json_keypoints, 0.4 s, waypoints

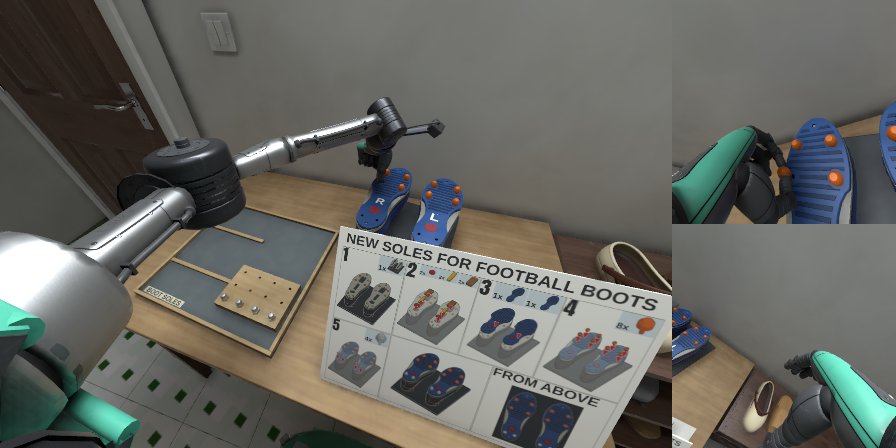R 481 -335 551, 0 0 -100, 100 0 0, 96, tips 15 -12 123, 21 106 124, 4 106 125, -13 107 122, -28 104 102. L 698 133 153, -1 0 -100, -93 -37 0, 4, tips 17 -33 106, 19 -59 108, 6 -45 63, -10 -43 56, -22 -42 51. Base. Head 20 39. Camera 128 29 554, 66 27 -71, 34 -94 -4
{"right": {"points": [481.6, -335.6, 670.5, 423.1, -335.6, 550.8, 539.1, -335.3, 550.3], "thumb": [14.9, -12.0, 123.1], "index": [21.1, 105.6, 124.2], "middle": [4.0, 106.3, 125.3], "ring": [-12.5, 106.7, 121.6], "little": [-28.1, 104.4, 102.2]}, "left": {"points": [698.3, 132.6, 273.4, 686.3, 128.3, 153.4, 709.0, 137.2, 153.3], "thumb": [17.1, -32.8, 106.2], "index": [18.9, -59.0, 108.0], "middle": [6.4, -45.3, 62.9], "ring": [-9.8, -43.1, 55.9], "little": [-21.8, -42.1, 50.7]}, "base": [0.0, 0.0, 0.000], "head": [0.349, 0.681]}

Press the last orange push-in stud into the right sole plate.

{"right": {"points": [480.9, -335.0, 671.0, 422.5, -335.0, 551.2, 538.5, -334.7, 550.8]}, "left": {"points": [697.4, 133.1, 269.8, 687.8, 129.8, 149.8, 706.5, 137.0, 149.8], "thumb": [17.0, -36.1, 104.5], "index": [19.6, -51.6, 103.7], "middle": [6.4, -44.8, 63.4], "ring": [-9.9, -43.2, 55.7], "little": [-21.4, -42.2, 50.7]}, "base": [0.1, -0.1, 0.000]}
